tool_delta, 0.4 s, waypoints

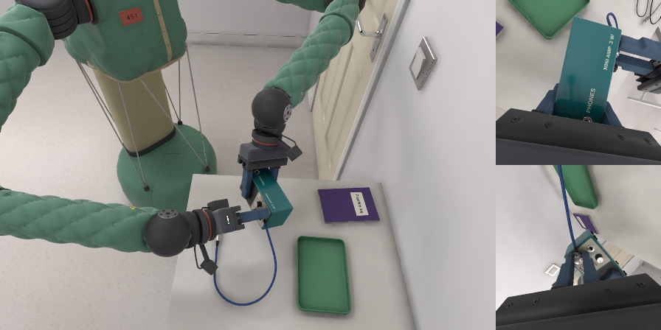R 35 660 371, 86 33 39, -46 83 31, 17. L 34 696 456, -12 87 -48, -86 -33 -39, 60. Camera 808, 1 79 61, 100 -1 0

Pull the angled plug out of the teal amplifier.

R501500488501501500483 L501496499501501496490
